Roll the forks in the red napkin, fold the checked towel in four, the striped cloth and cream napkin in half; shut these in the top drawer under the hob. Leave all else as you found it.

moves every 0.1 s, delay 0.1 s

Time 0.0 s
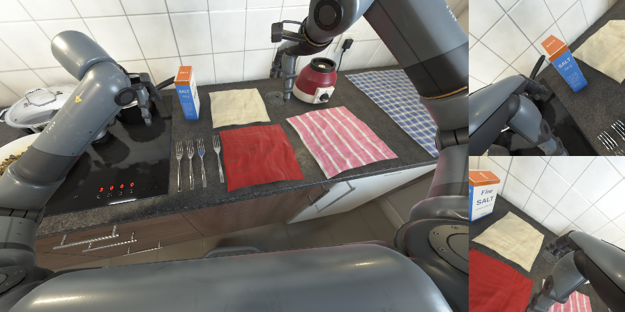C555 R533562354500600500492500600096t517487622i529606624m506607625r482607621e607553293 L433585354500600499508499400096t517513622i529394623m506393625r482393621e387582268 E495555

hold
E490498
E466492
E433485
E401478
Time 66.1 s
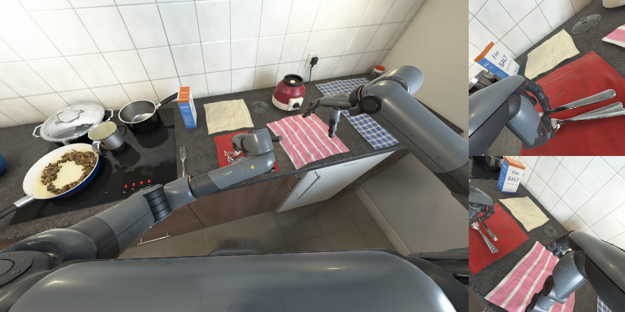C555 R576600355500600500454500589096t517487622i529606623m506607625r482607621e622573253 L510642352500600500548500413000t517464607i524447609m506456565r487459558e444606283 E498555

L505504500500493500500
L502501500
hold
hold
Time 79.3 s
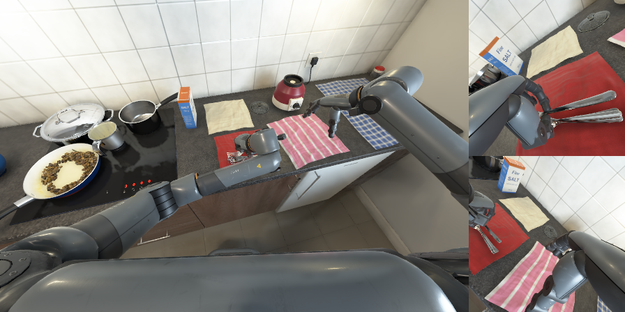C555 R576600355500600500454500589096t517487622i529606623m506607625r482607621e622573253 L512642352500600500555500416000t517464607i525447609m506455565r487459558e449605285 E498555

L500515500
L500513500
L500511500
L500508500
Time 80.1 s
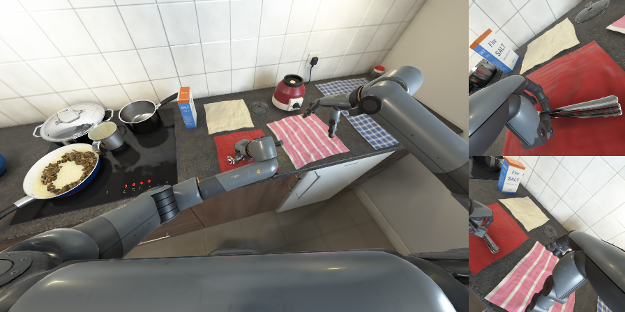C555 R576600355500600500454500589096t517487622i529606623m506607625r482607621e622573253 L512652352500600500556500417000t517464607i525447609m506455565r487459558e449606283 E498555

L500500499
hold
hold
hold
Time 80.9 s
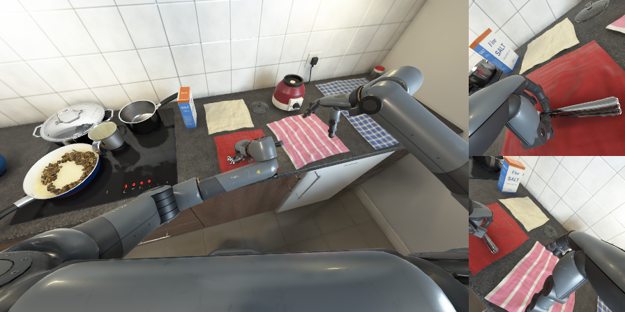C555 R576600355500600500454500589096t517487622i529606623m506607625r482607621e622573253 L512652352500600500556500417000t516465607i525447609m506455565r487459558e449606283 E498555

Lt500502500i500497500
Lt500503500i500497500
Lt501505500i501492500m500501504r500501503
Lt501503500m500500506r500501505
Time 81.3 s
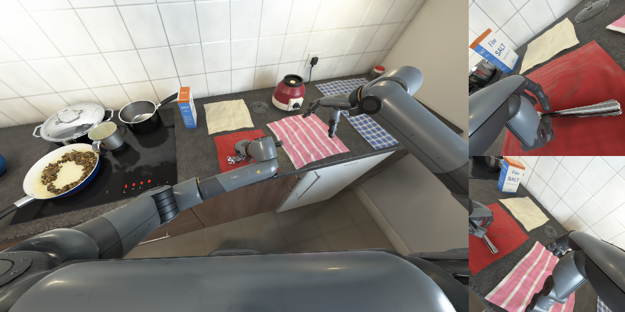C555 R576600355500600500454500589096t517487622i529606623m506607625r482607621e622573253 L512652352500600500556500417002t516468607i525443609m506455565r487459559e449606283 E498555

Lm500500506r500501506
Lm500500505r500500505
Lm500501504
hold
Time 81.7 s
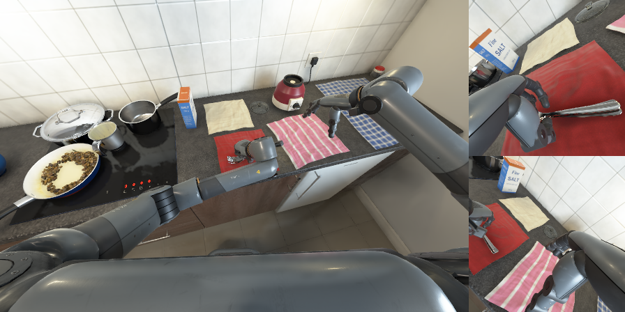C555 R576600355500600500454500589096t517487622i529606623m506607625r482607621e622573253 L512652352500600500556500417007t517470607i525437609m506456573r487460566e449606283 E498555

Lm500500502r500500501
hold
hold
L500490500
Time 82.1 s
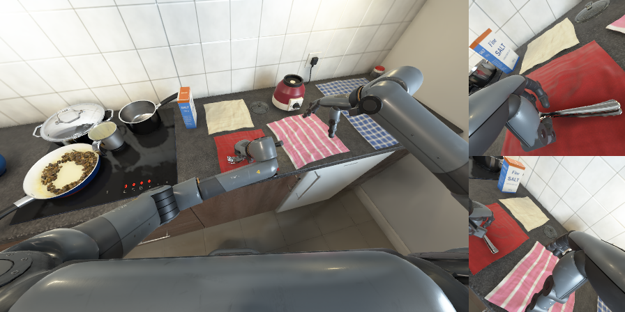C555 R576600355500600500454500589096t517487622i529606623m506607625r482607621e622573253 L512652352500600500556500417007t517470607i525437609m506456575r487460566e449606283 E498555

L500480500
L500477500
L499479499500501500500t500502500i500498500e497496506
L496481497500505500500e489497505
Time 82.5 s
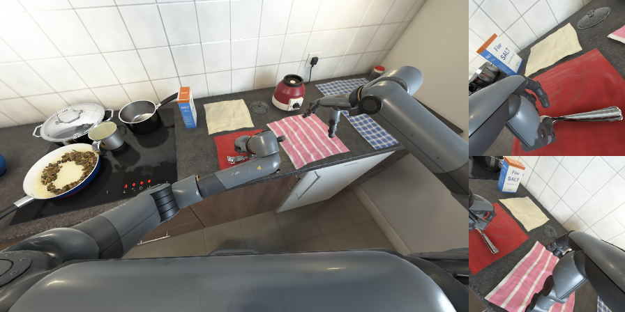C555 R576600355500600500454500589096t517487622i529606623m506607625r482607621e622573253 L512644352500600500555500417007t517470607i525437609m506456575r487460567e449605284 E498555

L491482493500510500500t500503500i500497500
L486484487500512500500t500503500
L482485483500512500500t500503500i500498500
L481488481499512500500t500504500i500497500
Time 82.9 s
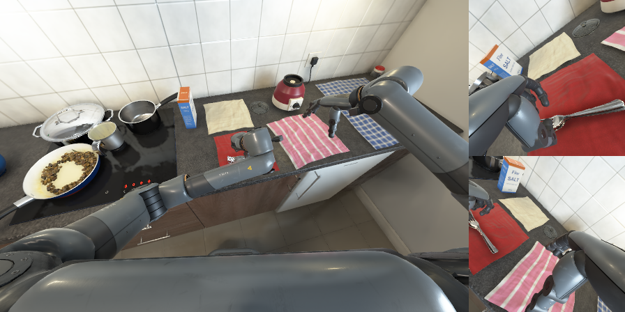C555 R576600355500600500454500589096t517487622i529606623m506607625r482607621e622573253 L508636348500600501543501410012t517473607i526434609m506456575r487460567e441605284 E498555

L482492481499512501500
L485497482500512501500t500503500i500497500
L487500483500511500500t500503500i500497500
L488502482500510500500t500503500i500497500
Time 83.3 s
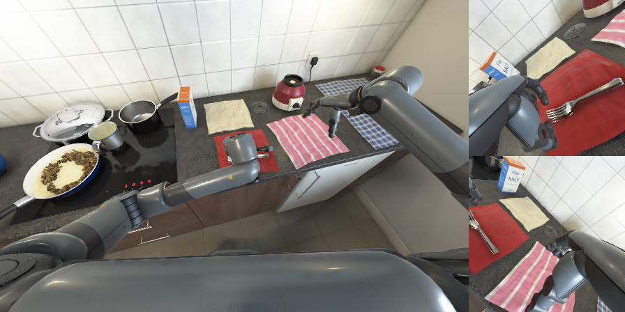C555 R576600355500600500454500589096t517487622i529606623m506607625r482607621e622573253 L500633340500600501526501403017t517477607i526430609m506456575r487460567e428607279 E498555

L489503481500509500500t500503500
L490505481499509500500t500503500i500497500e477498489
L491507482499509500500
L495505488500506500500
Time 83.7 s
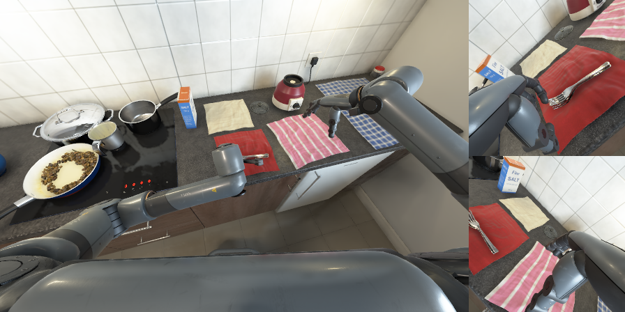C555 R576600355500600500454500589096t517487622i529606623m506607625r482607621e622573253 L496635332500600500511500401022t517481607i526427609m506456575r487460567e418607274 E498555

hold
L500500500
hold
hold
